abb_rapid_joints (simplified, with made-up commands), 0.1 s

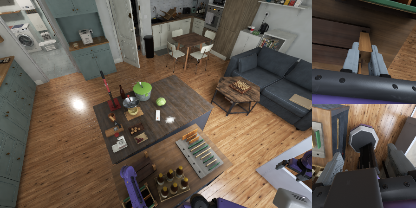R joints 156 53 56 108 -6 -125 112, 401 -240 413, 0 0 -100, -35 -94 0, 94. L joints 108 137 85 90 -62 -121 48, 97 728 140, 0 0 -100, -80 60 0, 23. Torso joints 837. Base. Camera -82 421 1315, 64 25 -73, 33 -94 -3
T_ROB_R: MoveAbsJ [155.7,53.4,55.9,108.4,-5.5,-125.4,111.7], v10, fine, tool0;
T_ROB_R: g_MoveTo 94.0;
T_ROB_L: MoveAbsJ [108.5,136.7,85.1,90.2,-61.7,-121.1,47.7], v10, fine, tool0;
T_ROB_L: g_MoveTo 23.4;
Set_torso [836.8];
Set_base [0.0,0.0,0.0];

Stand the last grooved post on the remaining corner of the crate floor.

T_ROB_L: MoveAbsJ [108.7,136.7,84.7,90.1,-62.1,-120.8,47.4], v20, fine, tool0;
T_ROB_L: g_MoveTo 13.7;
Set_base [0.1,0.0,0.0];
